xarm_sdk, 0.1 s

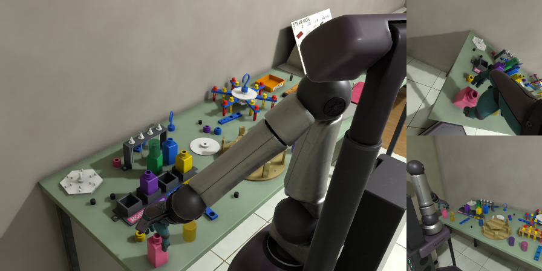R 331 213 92, -1 1 -100, 98 -18 -1, 59, tips 15 10 125, 24 84 126, 7 84 126, -10 40 66, -22 39 60. Base. Camera -188 667 880, 53 -63 -56, -74 -67 5
arm.set_servo_cartesian([330.7, 213.4, 92.0, -179.6, -0.3, 79.4])
arm.set_gripper_position(523)
arm.move_thumb(15.4, 9.7, 124.5)
arm.move_index(23.9, 83.7, 125.9)
arm.move_middle(6.7, 83.8, 125.7)
arm.move_ring(-9.8, 40.3, 66.0)
arm.move_little(-21.6, 38.7, 59.6)
base.move(0.0, 0.0, 0.0)

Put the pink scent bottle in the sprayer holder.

arm.set_servo_cartesian([330.5, 213.0, 78.2, -179.6, -0.4, 79.4])
arm.move_thumb(15.3, 9.8, 124.6)
arm.move_middle(6.7, 84.0, 125.8)
arm.move_ring(-9.8, 40.4, 66.2)
arm.move_little(-21.4, 38.7, 59.7)
